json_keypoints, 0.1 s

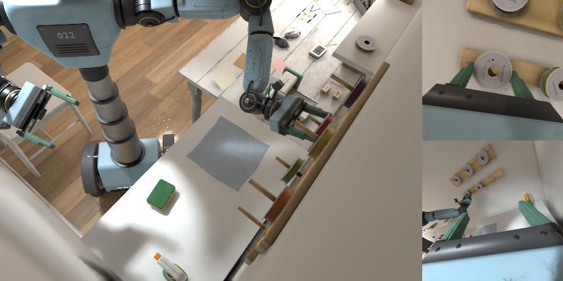R 403 13 1308, 52 85 -7, 80 -51 -32, 110. L 460 672 1285, 66 68 31, 72 -70 -1, 78. Camera 851 300 1965, -48 10 -87, 12 99 5
{"right": {"points": [341.1, -89.2, 1316.7, 351.0, 46.4, 1328.9, 455.1, -19.9, 1287.9]}, "left": {"points": [380.3, 590.8, 1247.3, 495.2, 638.3, 1284.2, 424.8, 706.6, 1284.9]}}

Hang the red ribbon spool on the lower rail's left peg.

{"right": {"points": [341.1, -89.2, 1317.0, 351.0, 46.3, 1329.1, 455.1, -19.9, 1288.1]}, "left": {"points": [380.2, 590.6, 1246.6, 504.4, 629.1, 1283.2, 415.4, 715.5, 1284.1]}}
